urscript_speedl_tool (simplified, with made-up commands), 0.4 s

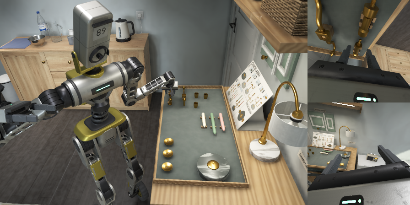R -401 462 619, 100 7 -7, -4 -36 -93, 110. L 67 917 1407, 5 87 50, -100 0 9, 46. Base. Camera 983, -3 58 81, 100 6 0

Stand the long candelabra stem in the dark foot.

right: speedl(in_tool([0.000, 0.000, 0.000, 0.00, 0.00, 0.00]), a=5)
right: rq_move(0)
left: speedl(in_tool([-0.003, -0.001, 0.028, 0.00, 0.00, 0.00]), a=5)
left: rq_move(149)
set_base([0.000, 0.000, 0.000])
